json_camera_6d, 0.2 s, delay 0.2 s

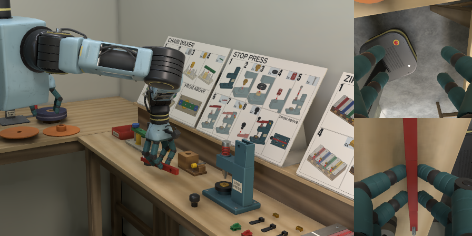R -55 141 1650, 0 96 26, -75 17 -64, 7, tips 18 -12 129, 19 11 129, -19 11 129, -19 -12 129. L -483 -30 1922, -1 96 27, 92 -10 37, 62, tips 19 39 131, 19 -39 131, -19 -39 131, -19 40 131. Base. Camera 1432, 1 -96 -27
{"right": {"position": [-0.055, 0.141, 1.650], "rotation": [0.661, 0.202, -0.723, -0.751, 0.172, -0.638], "gripper": 0.007, "thumb": [0.018, -0.012, 0.129], "index": [0.019, 0.011, 0.129], "middle": [-0.019, 0.011, 0.129], "ring": [-0.019, -0.012, 0.129]}, "left": {"position": [-0.483, -0.030, 1.922], "rotation": [-0.385, -0.256, 0.887, 0.923, -0.100, 0.372], "gripper": 0.062, "thumb": [0.019, 0.039, 0.131], "index": [0.019, -0.039, 0.131], "middle": [-0.019, -0.039, 0.131], "ring": [-0.019, 0.040, 0.131]}, "base": [0.000, 0.000, 0.000]}

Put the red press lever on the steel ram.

{"right": {"position": [-0.047, 0.122, 1.638], "rotation": [0.657, 0.202, -0.726, -0.754, 0.170, -0.635], "gripper": 0.000, "thumb": [0.018, -0.004, 0.126], "index": [0.019, -0.004, 0.123], "middle": [-0.019, -0.003, 0.123], "ring": [-0.019, 0.003, 0.123]}, "left": {"position": [-0.484, -0.030, 1.922], "rotation": [-0.385, -0.256, 0.887, 0.923, -0.101, 0.372], "gripper": 0.063, "thumb": [0.019, 0.039, 0.131], "index": [0.019, -0.039, 0.131], "middle": [-0.019, -0.040, 0.131], "ring": [-0.019, 0.040, 0.131]}, "base": [0.000, 0.000, 0.000]}
